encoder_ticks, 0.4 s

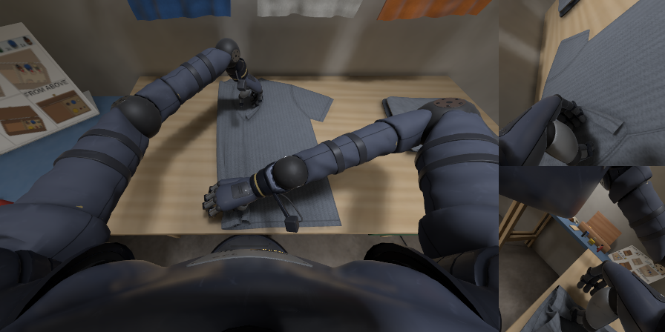R joints 81 32 -111 135 50 -19 15, 238 76 830, -4 38 -92, -23 90 38, 34, tips 15 23 124, 21 71 125, 4 71 125, -12 71 122, -28 74 110. L joints 76 7 -72 50 77 -67 -35, 675 5 824, 7 22 -97, -33 93 18, 35, tips 15 -22 124, 21 -71 125, 4 -72 125, -12 -72 122, -27 -74 109. Torso joints 597. Base. Head 0 60. Camera 117 0 1291, 50 0 -87, 0 -100 0
2971,2407,784,3583,2616,1829,2215,34,15,23,124,21,71,125,4,71,125,-12,71,122,-28,74,110,2914,2131,1232,2618,2926,1283,1644,35,15,-22,124,21,-71,125,4,-72,125,-12,-72,122,-27,-74,109,597,0,0,2048,2048,2732

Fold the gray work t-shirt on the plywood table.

3010,2453,738,3606,2640,1868,2181,34,15,22,124,21,71,125,4,71,125,-12,71,122,-28,73,110,2913,2103,1227,2620,2910,1287,1676,35,15,-22,124,21,-71,126,4,-72,125,-13,-72,122,-27,-74,109,597,0,0,2048,2049,2732
